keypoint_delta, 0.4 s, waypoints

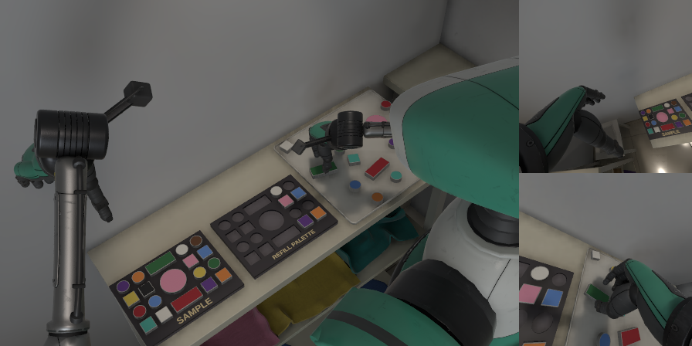R 69 1044 905, 0 100 0, -33 0 94, 21, tips 15 22 125, 16 72 126, 7 44 74, -10 41 66, -22 39 60. L -294 627 506, 0 100 0, 75 0 -67, 96, tips 15 12 123, 21 -106 124, 4 -106 125, -13 -107 122, -28 -104 102. Base. Camera 1096, -5 77 64, 100 7 0

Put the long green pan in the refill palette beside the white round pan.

R502510505501501498500500507t500500500i500500500m500500500r500500500l500500500 L500500500 B500500500
